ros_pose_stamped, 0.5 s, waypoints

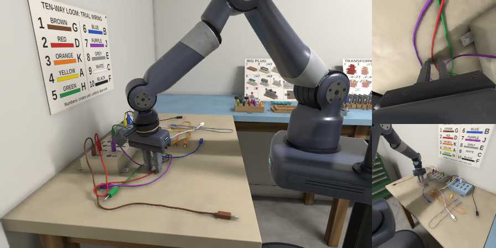R 492 239 17, -2 -18 -98, 100 -9 0, 21. Base. Camera 193 771 349, 33 -89 -32, -94 -35 -1
pose: {position: {x: 0.4918, y: 0.2388, z: 0.0169}, orientation: {x: 0.737, y: 0.670, z: -0.067, w: 0.059}}
gripper: {position: 0.0208}
base: {forward: 0.0000, left: 0.0000, turn_left: 0.000}

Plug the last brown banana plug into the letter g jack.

pose: {position: {x: 0.4918, y: 0.2388, z: 0.0149}, orientation: {x: 0.734, y: 0.674, z: -0.066, w: 0.056}}
gripper: {position: 0.0000}
base: {forward: 0.0005, left: -0.0004, turn_left: 0.000}
